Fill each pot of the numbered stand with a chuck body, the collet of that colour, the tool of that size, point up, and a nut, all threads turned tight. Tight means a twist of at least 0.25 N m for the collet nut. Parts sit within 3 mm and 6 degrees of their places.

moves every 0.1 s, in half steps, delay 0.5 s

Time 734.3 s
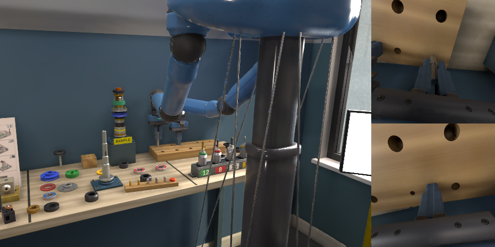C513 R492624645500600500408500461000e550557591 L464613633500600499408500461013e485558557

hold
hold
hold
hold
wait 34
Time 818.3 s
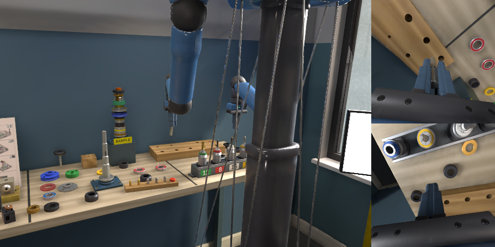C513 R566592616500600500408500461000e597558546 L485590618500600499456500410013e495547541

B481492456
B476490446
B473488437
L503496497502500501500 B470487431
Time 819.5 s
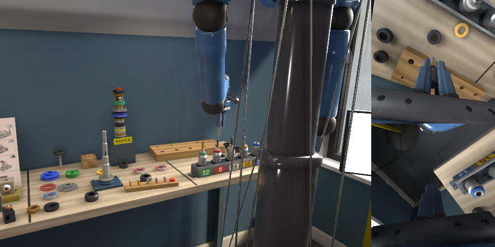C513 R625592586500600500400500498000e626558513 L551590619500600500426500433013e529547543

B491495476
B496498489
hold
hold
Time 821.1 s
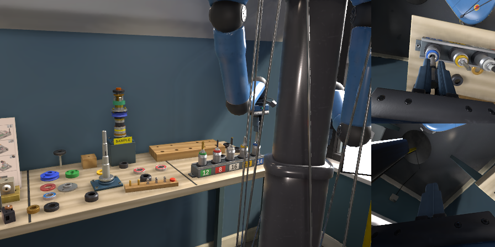C513 R655592556500600500403500523000e639558481 L592592604505599490411500454013e553546539

hold
L498498499
L497496497
hold
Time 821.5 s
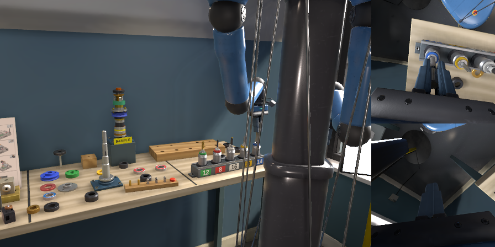C513 R655592556500600500403500523000e638558482 L592593604507599488411500453013e553545541

hold
hold
L500504502
L501510504500500502500
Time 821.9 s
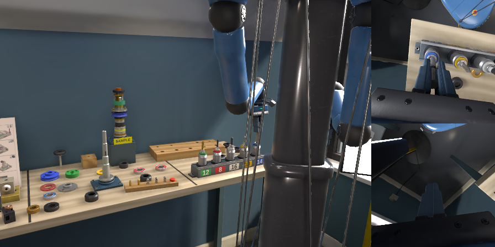C513 R655592556500600500403500523000e638558482 L592593604507599488411500454013e553546540

L499514504
L500514502
L500508500
hold
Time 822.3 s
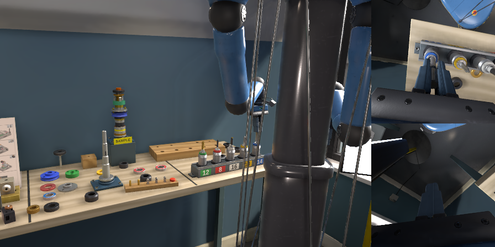C513 R655592556500600500403500523000e638558482 L592593604507599488411500453013e553546540

hold
L500504498
L500510498
L500508500
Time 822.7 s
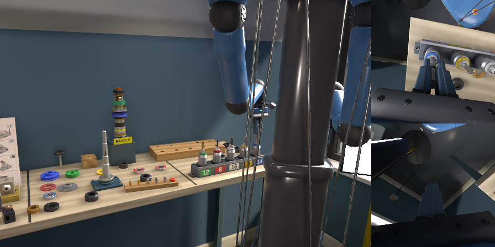C513 R655592556500600500403500523000e638558482 L592596604506599488411499454013e553545541

hold
hold
hold
hold
L500514500
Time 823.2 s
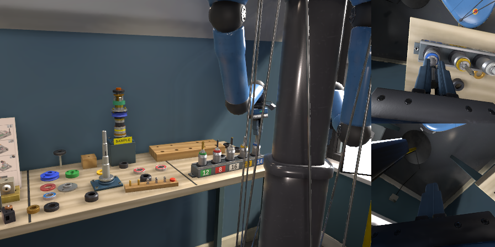C513 R655592556500600500403500523000e638558482 L592597604506599488411499454013e553546540

L500530500
L498536499
L498534500
L500524500
L500512500500500500517
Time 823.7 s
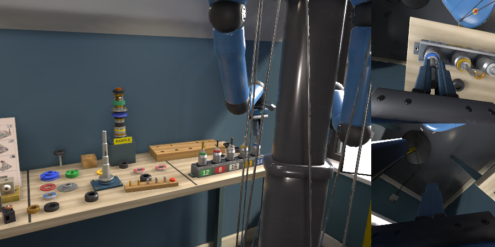C513 R655592556500600500403500523000e638558482 L592598604506599488411499453013e553546540

hold
hold
hold
hold
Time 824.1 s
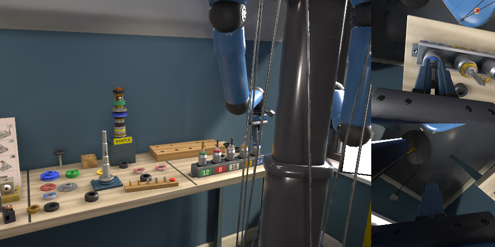C513 R655592556500600500403500523000e638558482 L592606604506599487411499454013e553546540

hold
L500496500
L500480500504500501500
L500460500507500502500
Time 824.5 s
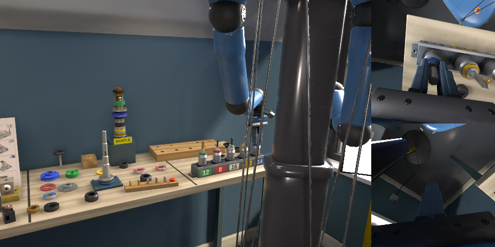C513 R655592556500600500403500523000e638558482 L592606604506599487411500454027e553546540

L500444500507500502500
L498436499505500503500
L489446488505500505500
R496500501500500500540 L477460473507500504500
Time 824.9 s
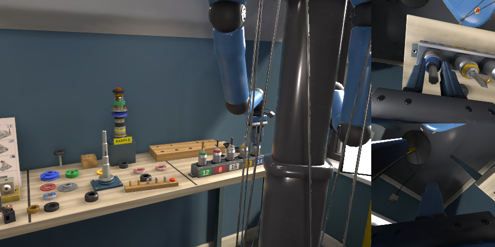C513 R655592556500600500403500523000e638558482 L592606604506599488411500454030e553546540

R478498509500504500540 L459470448507500502500
R455498519500508500540 L444480431507500502500
R428498527500506500540 L441498426505500505500
R407498534500498500540 L441514426503500505500
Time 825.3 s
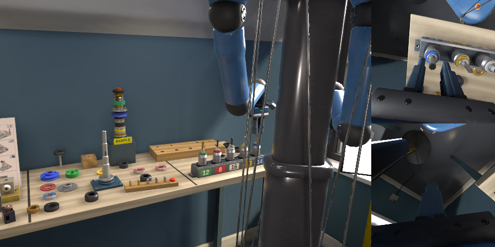C513 R655592556500600500403500523000e638558482 L591593604504600493411500453030e553547539

R405498533500482502540 L439520424502500501500
R411496532500468502534 L438518420
R420496527500462500500 L437512418
R429496523500462500500 L437506416
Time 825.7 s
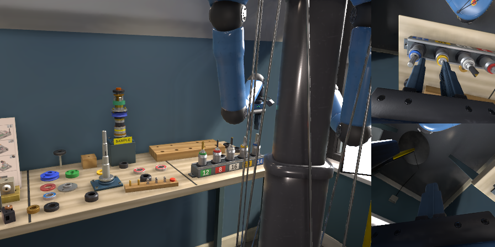C513 R648592559500600500404500527002e639558483 L582588592501600499412501453030e547552528

R441496518500462502500 L437500416
R450494516500462502500 L437494416
R459494516500462502500 L437488416
R462496515500462502500 L437482416
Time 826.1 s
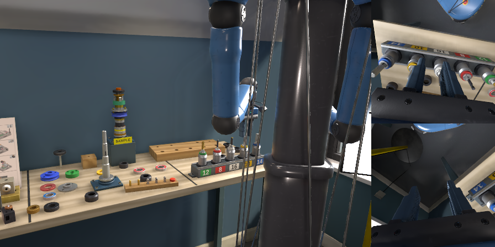C513 R628591566500600500401500511057e638558490 L569591575500600501412501453030e537558509

R466496514500462500500 L440478420499500502500
R470494513500462500500 L443478425
R474494512500462500500 L449488432
R474496510500464500500 L455498439
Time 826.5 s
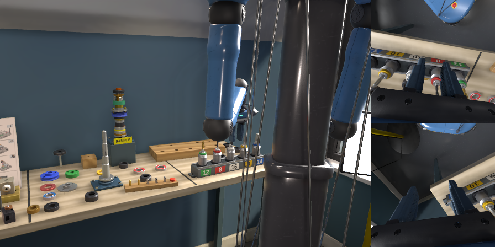C513 R615591570500600500402500482057e635557496 L555591556500600501412501453030e528558488

R478496509500468502500 L464504453
R483496508500472502500 L476504469
R487496507500478500500 L488504484
R491498506500484500500
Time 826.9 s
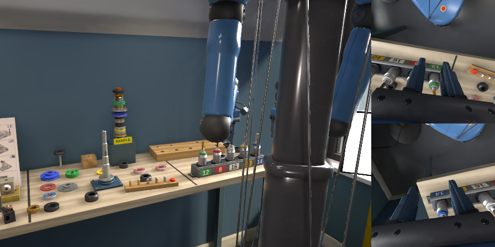C513 R608590573500600500411500454057e633556501 L542586539500600501412500453030e524552467

R495498503500490500500
hold
hold
hold
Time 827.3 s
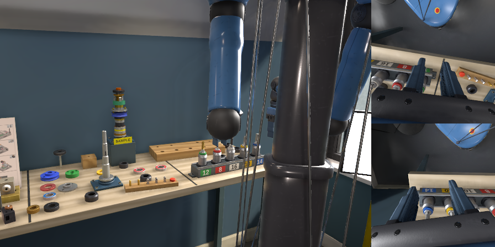C513 R604589575500600500425500434057e631556504 L535587530500600500412500453030e527546453

hold
hold
R500500498
R499500496
hold
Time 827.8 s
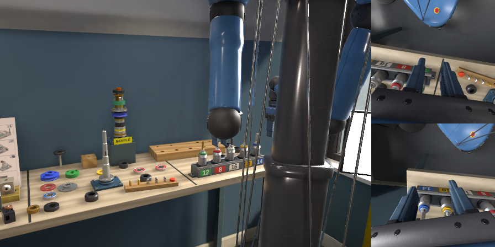C513 R603589575500600500429500430057e630555505 L535587530499600500412500453030e528545452

hold
hold
B501501503
B502502509
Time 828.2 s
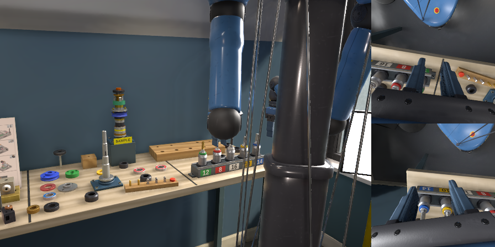C513 R603589575500600500429500430057e630555505 L535587530499600500412500453030e528546452

B503504516
B503506523
B504507531
B505508538
B506510544
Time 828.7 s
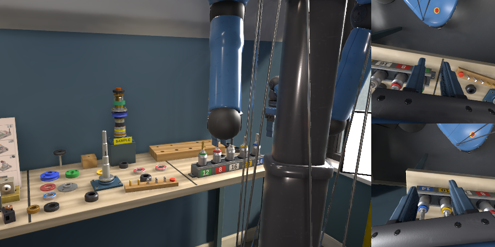C513 R602588575500600500429500429057e630555505 L534587530499600500412499453030e527546452

B507512550
R498500500 B508513555
B509514561
B509515566
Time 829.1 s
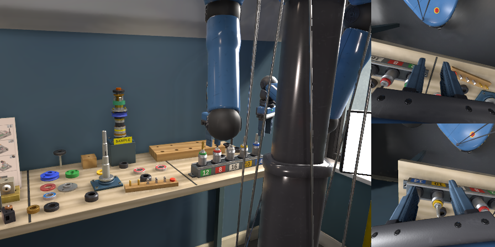C513 R591589578500600500435500424057e626555509 L527587528499600500416499446030e527546450

B509516570
B509517573
B510517577
B511518579
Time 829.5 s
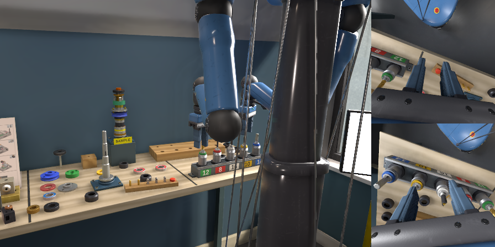C513 R569589582500600500448500415057e615555519 L514587522499600500426499433030e526546446

B511519581
B511519582
B511519582
B511519582
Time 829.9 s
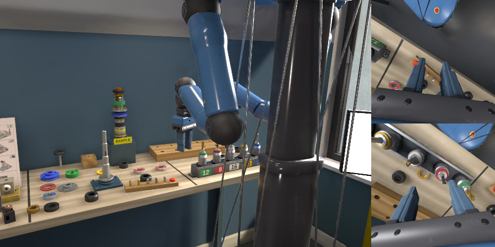C513 R538589582500600500468500405057e597555530 L498587511499600500442499419030e526546439

B510519581
B510518580
B510518578
B510517576
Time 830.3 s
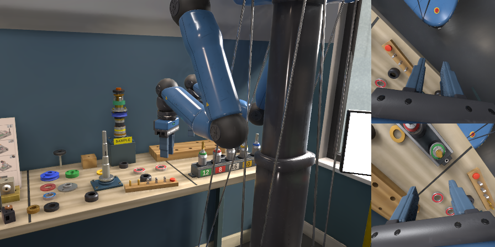C513 R504589573500600500493500400057e574555537 L483587494499600500464499407030e528546432

B510517572
B509516567
B509514563
B508513558
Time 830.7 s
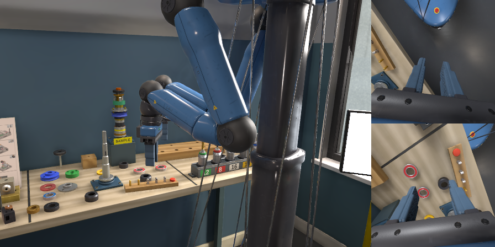C513 R474589555500600500518500402057e550555539 L472587474500600500488500401030e532546425

B507512553
B506511546
B506509540
B505507534
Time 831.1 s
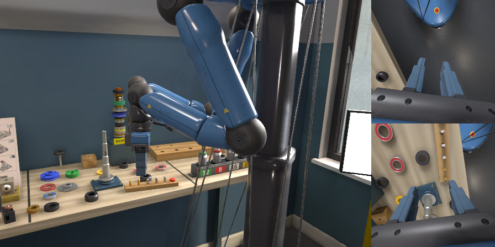C513 R451589535500600500538500408057e529555535 L467587455500600500510500401030e536546420

B504506527
B503504519
B502503512
B500501506
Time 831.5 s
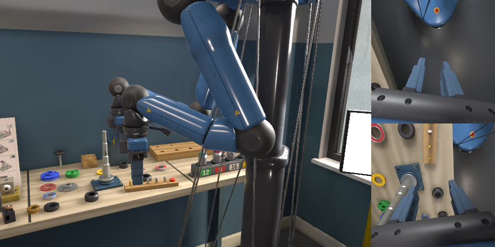C513 R438589517500600500552500415057e514555529 L467587441500600500525500403030e541546417

hold
hold
hold
hold
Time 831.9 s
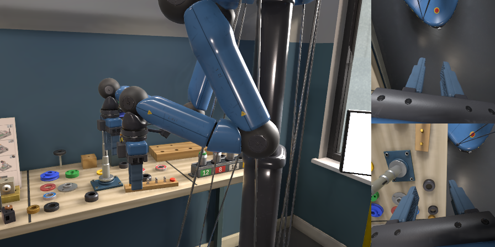C513 R433589508500600500559500419057e507555525 L467587434500600500533500405030e543546416

hold
R483496496500498500500
R465498492500496500500
R452516489500496500500
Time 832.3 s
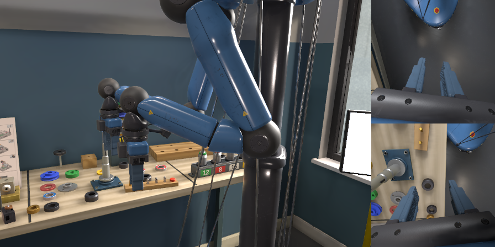C513 R433589507500600500559500419057e507555525 L468587434500600499533500406030e543546415

R448542488500494500500
R450566489500492500500
R459582491500492500500
R470590493500492502500
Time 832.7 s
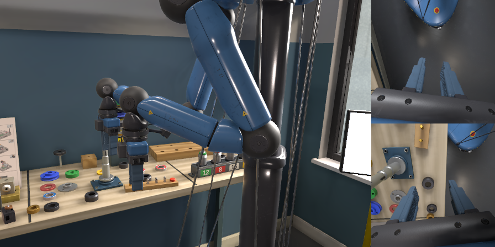C513 R430588507500600500560500420057e505555524 L468587434500600499533500406030e543546415

R478594495500492502500
R487586497500492502500
R493576498499494502500
R496560499498496500500
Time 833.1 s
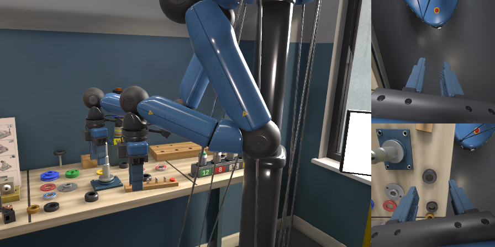C513 R419599504501600500564500423057e497552522 L467587434500600499533500406030e543546415

R498542500500496500500
R500522500
hold
hold
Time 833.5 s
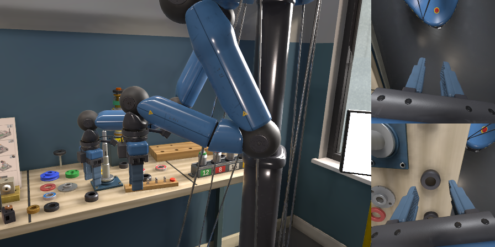C513 R415619503500600500568500427057e492550521 L468587434500600499533500406030e543546415

hold
hold
R492506502
R486514503
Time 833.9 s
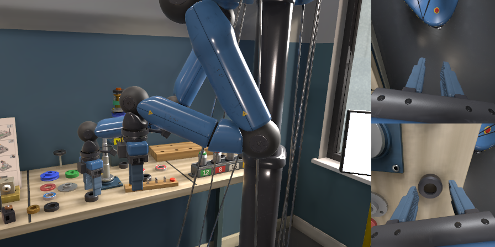C513 R415627503500600500570500428057e490549521 L467587434500600499533500406030e543546415

R490518502
R498522500
R500522500
R500520500500500502460
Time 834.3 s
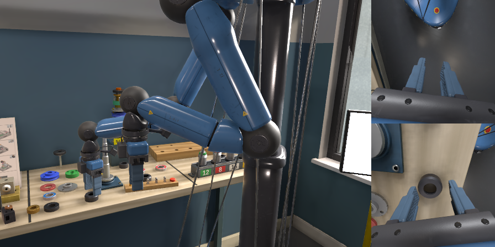C513 R415627503500600500570500428057e490549521 L468587434500600499533500406030e543546415

R500512500500500500460
R500506500500500500460
R500502500500500500460
R500502500500500500490
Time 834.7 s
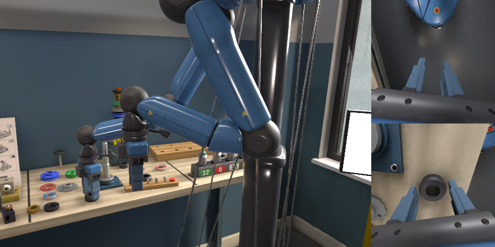C513 R413631504500600500570500428057e487548520 L467587434500600499533500406030e543546415

R500502502500500500490
R500502502500500500490
hold
hold
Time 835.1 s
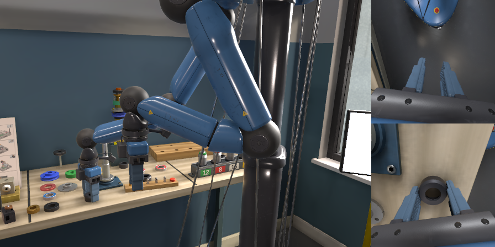C513 R413634503500600500570500428049e486547520 L468587434500600499533500406030e543545415

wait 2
R502474500
R502448500500498500500
R502444500500488500500
R504450501500476500500
R510452498500470500500
R516450496500466500500
R522450497500464500500
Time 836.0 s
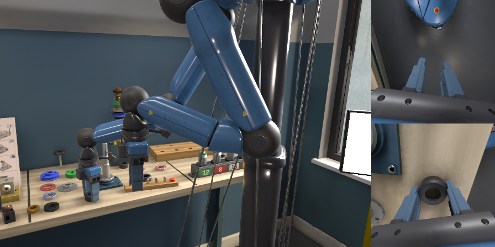C513 R413632504500600500570500428049e487547520 L468587434500600499533500406030e543546415

R524452496500466500500
R530456497500466500500
R534458498500464500500
R539462501500464498500
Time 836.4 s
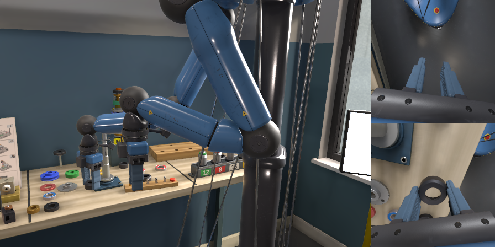C513 R414620503500600500580500440049e491550521 L468587434500600499533500406030e543546415

R540464503500466498500
R542466504500466500500
R545470506500466500500
R545474508500466500500
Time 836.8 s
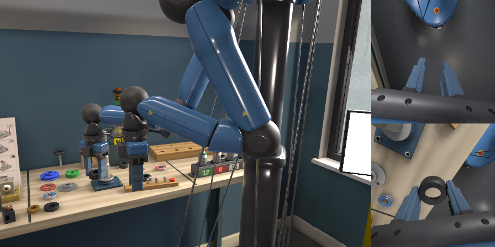C513 R419609503499600500593501463049e497552522 L467587434500600499533500406030e543546415

R545476510500466500500
R548478513502464500500
R549480515502464500500
R549482515500466498500
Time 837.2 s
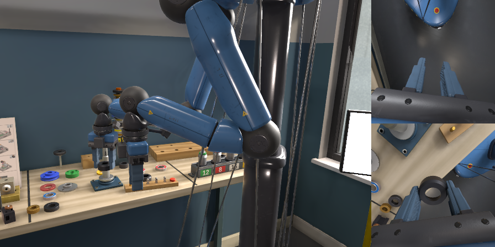C513 R428601503500600500599500490049e505555524 L468587434500600499533500406030e543546415

R549484517500466498500
R549488517500466500500
R549492517500466500500
R550494519500466500500
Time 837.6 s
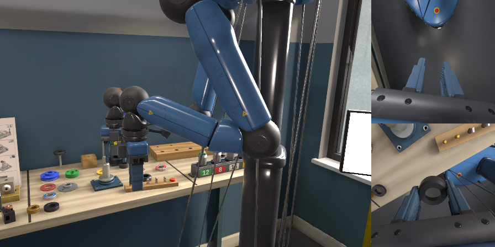C513 R439596506499600500599501517049e514557526 L468587434500600499533500406030e543546415

R552498518500466500500
R552498518500464500500
R551496517502466500500
R546498514501470498500
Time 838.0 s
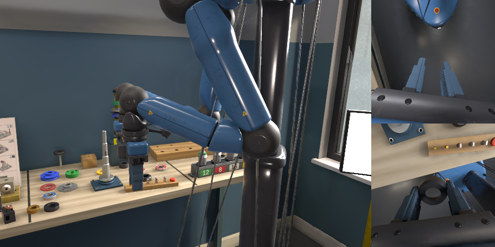C513 R449592509500600500591501542049e523558528 L468587434500600499533500406030e543546415

R540502511500472498500
R527504508500480500500
R515502505500488500500
R508502500
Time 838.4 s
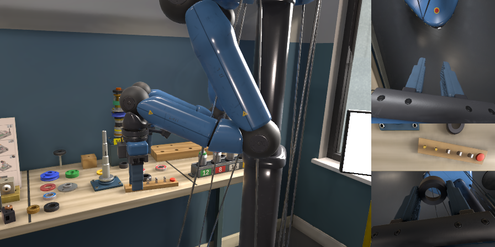C513 R461592513499600499576501565049e535558531 L468587434500600499533500406030e543546415

R502500500
hold
hold
B500500499
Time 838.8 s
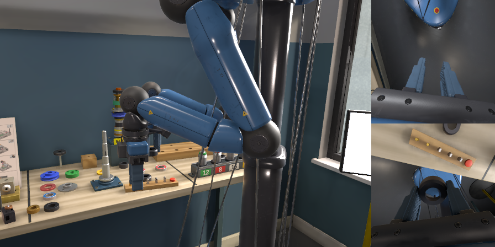C513 R469592516500600500561500579049e544557533 L468587434500600499533500406030e543546415

B500498493
B499493481
B499489468
B499485456
B499481445
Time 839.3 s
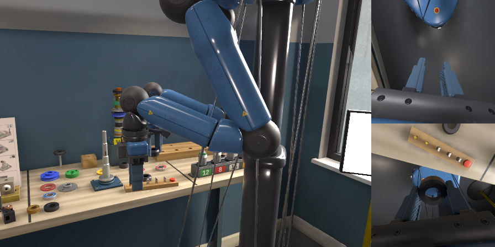C513 R470592516500600500559500580049e545557534 L468587434500600499533500406030e543546415

B498478437
B497477431
B497476427
B497475426
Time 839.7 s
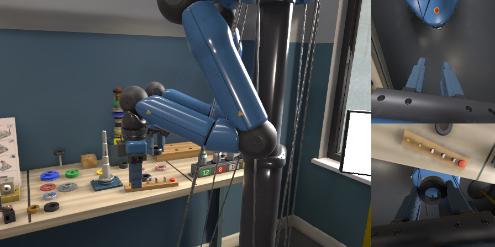C513 R473592521500600500564500577049e549557535 L466587439500600500528500404030e541546417

B497476428
B497478432
B498480438
B499482446
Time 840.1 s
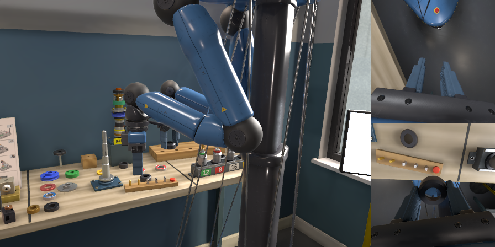C513 R487592541500600500577500564049e564557539 L465587462500600499510499400030e534546425

B499486457
B499490469
B500494483
hold
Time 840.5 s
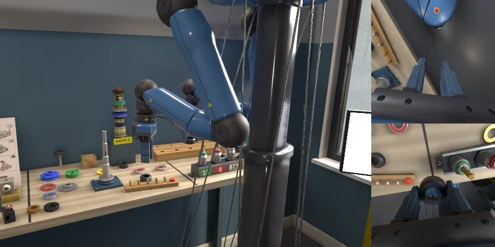C513 R509592559500600500589500545049e583557540 L469587486499600499487499401030e529546435

hold
R485502497 B500500500
R478510495
R487532497
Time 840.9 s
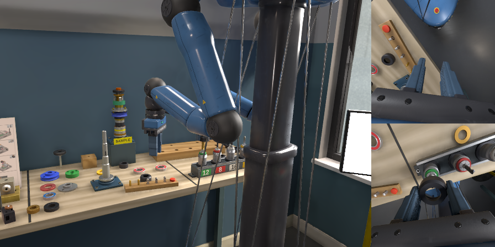C513 R523592567500600500595500533049e594557539 L475587501499600499474499403030e526546442

R498554500
R502564501
R500562500
R500546498
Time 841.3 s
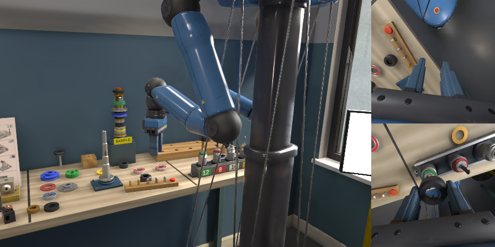C513 R523593567500600500595500532049e594557539 L474587502499600500473500404030e526546443

R500528498
R500512500
hold
hold
